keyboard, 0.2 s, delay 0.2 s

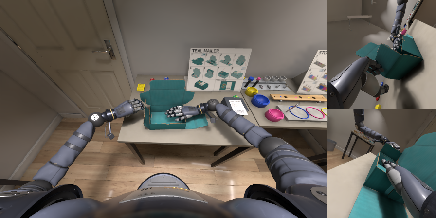R 102 604 360, -46 88 -13, -89 -46 4, 29, tips 55 104 74, 27 144 97, 4 153 101, -17 145 97, -40 123 85. L -147 523 392, 46 66 60, -79 61 -7, 41, tips 15 -19 124, 21 -75 125, 4 -76 125, -12 -77 122, -28 -79 109. Base. Head 0 53. Camera 606, 0 80 61, 100 0 0

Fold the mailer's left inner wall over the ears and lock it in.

L> d21 f9 i4 q2 j5 z3
